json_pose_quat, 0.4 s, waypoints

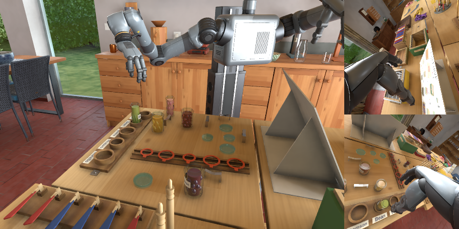R 264 -601 237, -1 0 -100, 95 33 -1, 74, tips 17 1 124, 28 92 125, 6 92 125, -13 40 66. L 589 -44 384, 0 0 -100, -100 0 0, 96, tips 17 13 122, 29 -106 123, 6 -107 125, -18 -107 121. Base. Camera 1136 -672 458, -88 22 -41, 25 97 0
{"right": {"position": [0.264, -0.601, 0.237], "rotation": [0.001, -0.580, -0.815, 0.003], "gripper": 0.074, "thumb": [0.017, 0.001, 0.124], "index": [0.028, 0.092, 0.125], "middle": [0.006, 0.092, 0.125], "ring": [-0.013, 0.040, 0.066]}, "left": {"position": [0.589, -0.044, 0.384], "rotation": [0.000, -0.707, 0.707, 0.000], "gripper": 0.096, "thumb": [0.017, 0.013, 0.122], "index": [0.029, -0.106, 0.123], "middle": [0.006, -0.107, 0.125], "ring": [-0.018, -0.107, 0.121]}, "base": [0.000, 0.000, 0.000]}

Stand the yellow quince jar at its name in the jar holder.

{"right": {"position": [0.314, -0.528, 0.112], "rotation": [0.000, -0.538, -0.843, 0.001], "index": [0.027, 0.092, 0.125]}}
